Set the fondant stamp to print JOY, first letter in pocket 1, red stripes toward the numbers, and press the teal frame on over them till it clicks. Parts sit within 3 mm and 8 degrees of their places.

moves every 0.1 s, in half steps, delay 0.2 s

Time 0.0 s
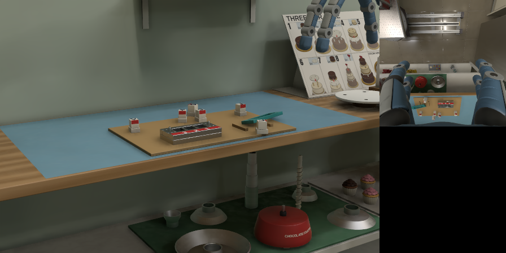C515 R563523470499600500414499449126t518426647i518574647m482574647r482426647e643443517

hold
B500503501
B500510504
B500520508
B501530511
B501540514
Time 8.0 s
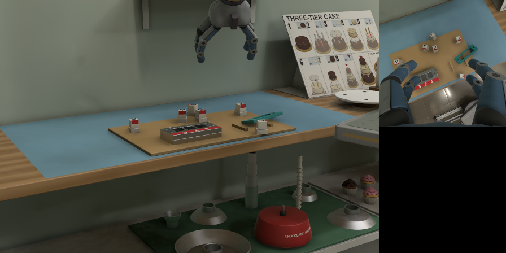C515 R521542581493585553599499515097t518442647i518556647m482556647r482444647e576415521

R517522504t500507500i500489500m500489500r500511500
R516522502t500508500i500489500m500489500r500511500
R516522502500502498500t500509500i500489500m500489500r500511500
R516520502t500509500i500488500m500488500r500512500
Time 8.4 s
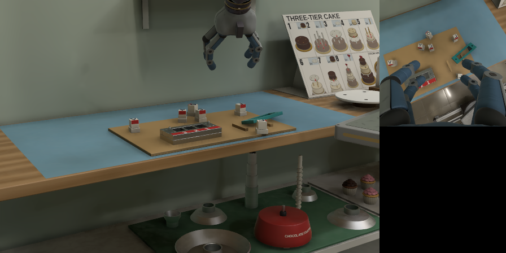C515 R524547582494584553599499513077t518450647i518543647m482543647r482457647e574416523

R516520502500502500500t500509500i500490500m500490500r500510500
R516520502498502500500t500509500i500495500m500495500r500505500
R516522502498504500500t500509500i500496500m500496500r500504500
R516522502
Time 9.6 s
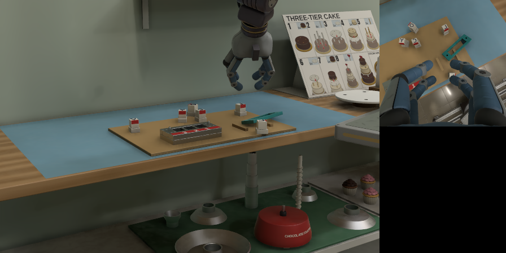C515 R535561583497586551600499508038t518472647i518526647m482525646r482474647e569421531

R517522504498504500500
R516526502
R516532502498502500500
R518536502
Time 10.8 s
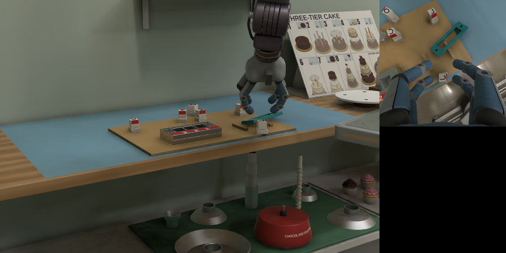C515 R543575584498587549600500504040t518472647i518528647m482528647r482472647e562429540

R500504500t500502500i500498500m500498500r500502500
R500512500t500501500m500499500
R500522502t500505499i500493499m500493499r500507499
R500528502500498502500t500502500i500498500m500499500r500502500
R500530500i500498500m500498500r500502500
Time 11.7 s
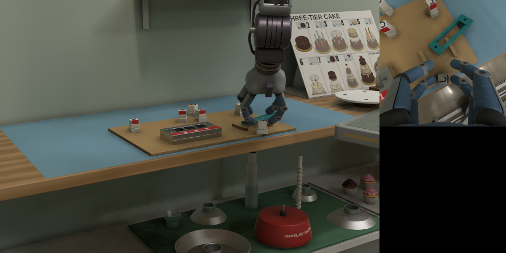C515 R543583585497587549600500505026t518478646i518520646m482521645r482480646e557435545

Rt500504500m500496500
Rt500504500i500496500m500496500r500504500
Rt500503499i500497499r500503499
R500490500t500505498i500493497m500493497r500508497
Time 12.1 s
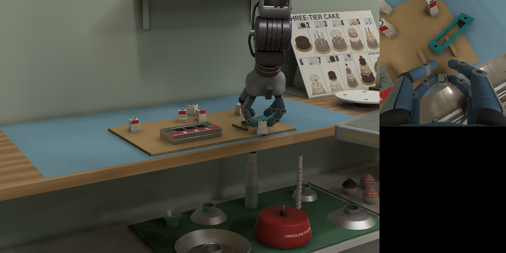C515 R543583585497587549600500505019t518482647i518517647m482519646r482482647e557435545

R500480500t500506498i500491497m500491497r500510497
R500464500t500506498m500490496r500510496
R500454500m500491497r500510497
R500452500
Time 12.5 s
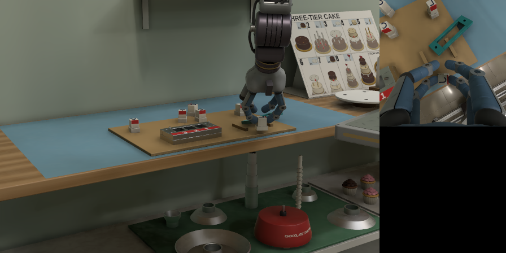C515 R543579585497587549600500505005t518489645i518509644m482517646r482484646e560432543

R500460500t500495503i500507503m500498501r500501501
R500476502t500494503i500508503m500497501
R500492500t500495502
hold
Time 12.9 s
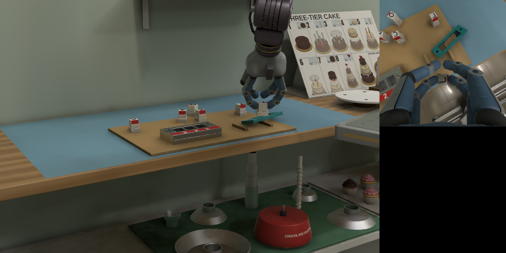C515 R543571585497587549600501505010t518487646i518512645m482518647r482483647e566425538

Rm500496499r500503499
Rm500496499r500504499
hold
R494500501502504500500m500495498r500505498
R486498498506508499500
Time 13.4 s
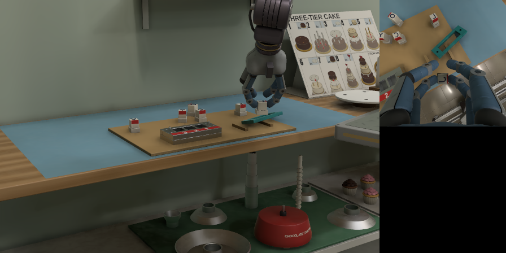C515 R543571584497587549600501505014t518485646i518515646m482517648r482482648e566425538

R471498496510518499500r500506498
R459496493514526498500m500495498r500506498
R447496493518536498500m500494498
R440494490518546498500r500507498
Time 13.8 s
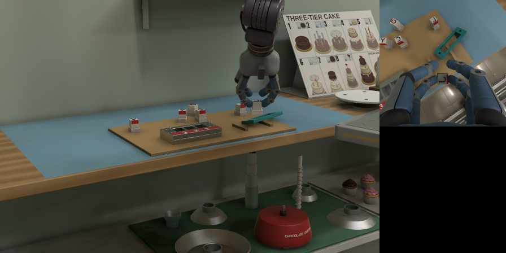C515 R537570584504584555600500493015t518485646i518515646m482517647r482482647e560428535

R436494490514556500500
R436494490508562503500r500507497
R436494492501566506500m500493498r500508497
R438494492493568509500
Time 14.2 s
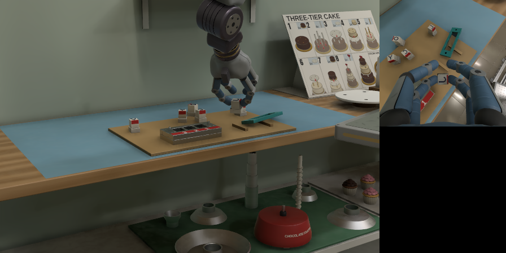C515 R526569582523578558592502460015t518485646i518515646m482517647r482483647e550434530

R443500494487566512500
R447508493483560512500m500492497
R457516496485542508500r500508497
R467522498489526506500
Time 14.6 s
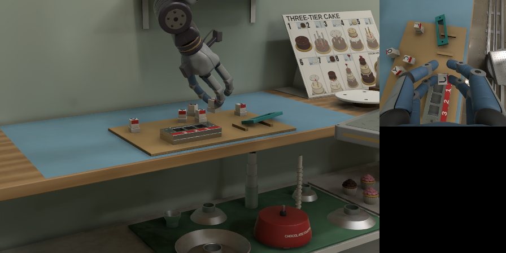C515 R512568580542584533558503419015t518485646i518515646m482517647r482483647e541444534

R480522499494512503500m500492497r500509497
R490516497498504502500m500491497
hold
R500502500
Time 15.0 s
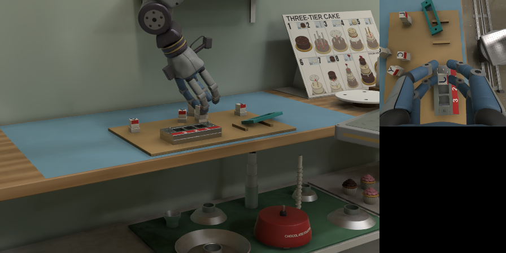C515 R507573579544587523548499412015t518485646i518515646m482517647r482483647e538450537

Rr500510497
Rm500490497
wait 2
R500502500r500511497
R500504500
R500508500m500489496
R500512500500498500500r500511496
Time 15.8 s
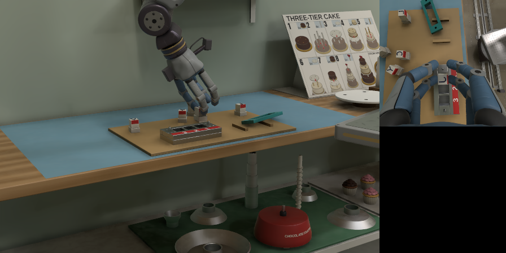C515 R507573579543587523548500412015t518485646i518515646m482517647r482483647e538450537

R500516500
R500518500m500488496
R500520500
R500520500
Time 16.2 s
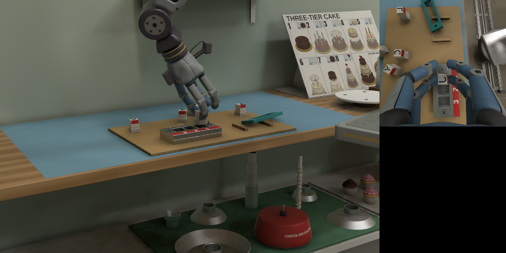C515 R507576579543587524548500412015t518485646i518515646m482517647r482484647e537451537

R500516500m500488495r500512495
R500510500
Rm500487495
hold
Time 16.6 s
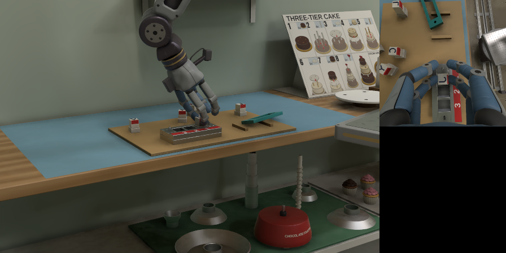C515 R507580579543587524548500412015t518485646i518515646m482517647r482484647e536454538

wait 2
Rm500486495
hold
Rr500513495
hold
Rt500498500i500502500m500488495r500511495
Rt500494500i500506500m500492496r500507496
Rt500491500i500509500m500496496r500502496
Rt500489500i500511500m500502497r500497497
Rm500504498r500495498
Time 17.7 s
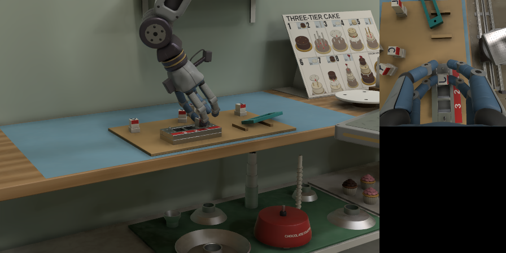C515 R507580579543587524548500412021t518481647i518518646m482517646r482483646e536454538

Rm500505500r500494500
Rm500507501r500493502
Rm500507502r500494502
Rm500506502r500495502
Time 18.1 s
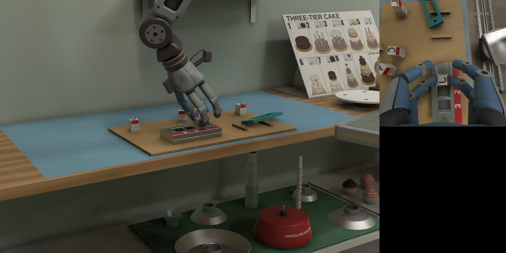C515 R507580579543587524548500412039t518472647i518527646m482520644r482479644e536454538

Rm500504502
hold
hold
R500492500
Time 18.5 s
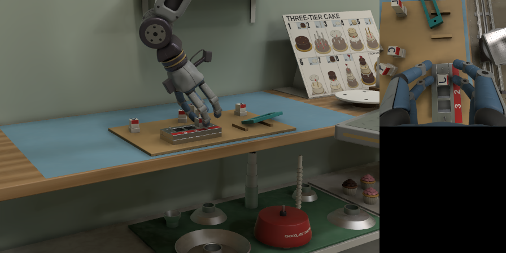C515 R507580579543587524548500412040t518472647i518528646m482528646r482472646e536454538

R498480502
R497466510500496500500
R497460523502492500500
R496460547507484495500
R491468572511476492500
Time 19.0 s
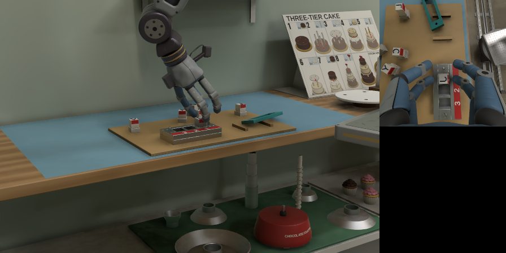C515 R507576580543587524549500413040t518472647i518528646m482528647r482472646e537452538

R488480594515468488500
R488490609518464485500
R485496615518462483500
R485498615518464481500
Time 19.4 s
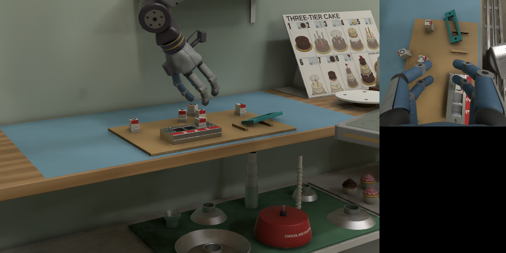C515 R505569598542581540566503425040t518472647i518528646m482528647r482472646e538453542

R486506605518468481500
R490514592516474486500
R491522570511480490500
R494524547507488493500
